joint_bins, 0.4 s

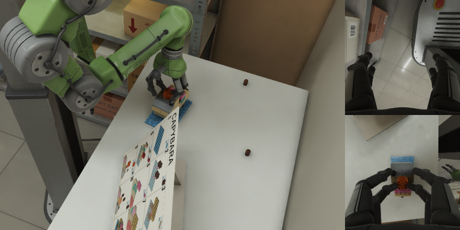R joints -35 -45 57 94 116 149 7, 270 -80 934, -7 -11 -99, -83 55 0, 42, tips 18 -29 147, 18 29 147, -18 17 143, -18 -18 144. L joints -20 -16 -10 33 153 16 -52, -26 261 524, -8 13 -99, -1 -99 -13, 126, tips 18 74 147, 18 -74 147, -18 -74 147, -18 74 147. Torso joints 822. Base. Camera 172 -843 1815, 10 61 -79, 99 -8 6

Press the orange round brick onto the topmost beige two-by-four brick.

126 125 135 126 123 134 124 95 128 126 128 128 130 128 128 139 131 128 116 131 128 130 127 126 126 126 131 255 128 128 128 128 128 128 128 128 128 128 128 128 128 128 128 128
